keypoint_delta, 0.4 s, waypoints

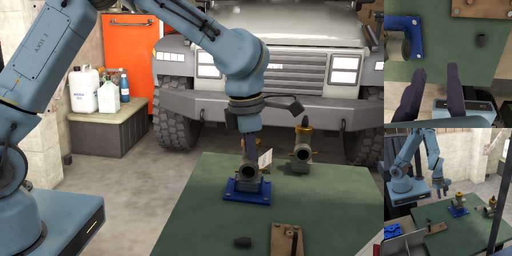R 120 289 665, 16 99 0, 3 0 -100, 30. Camera 1300, 0 34 94, 100 0 0

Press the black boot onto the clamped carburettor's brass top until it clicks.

R454621407550487499546487499
